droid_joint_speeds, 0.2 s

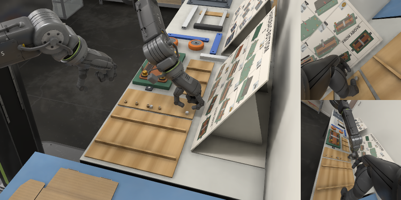R joints 114 70 -104 119 107 -57 -8, 457 -206 206, 0 1 -100, 57 82 1, 39, tips 13 4 97, 13 74 98, 5 37 63, -8 34 55, -18 33 50. L joints 90 9 -109 71 58 -58 78, 637 -12 28, -1 0 -100, -100 0 1, 12, tips 14 -22 91, 14 -57 92, 6 -36 62, -8 -33 55, -17 -33 50. Torso joints 648. Base. Camera 794 -787 663, -27 75 -61, 95 32 -2

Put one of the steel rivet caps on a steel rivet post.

[0.00, 0.00, 0.00, 0.00, 0.00, 0.00, 0.00, 0.51, 0.000, 0.000, 0.000, 0.000, 0.000, 0.000, 0.000, 0.000, 0.000, 0.000, 0.000, 0.000, 0.000, 0.000, 0.000, -0.04, -0.01, -0.01, -0.02, -0.04, 0.03, 0.03, 0.86, 0.000, -0.008, 0.000, 0.000, 0.008, 0.000, 0.000, 0.000, 0.000, 0.000, 0.000, 0.000, 0.000, 0.000, 0.000, 0.000, 0.000, 0.000, 0.00]
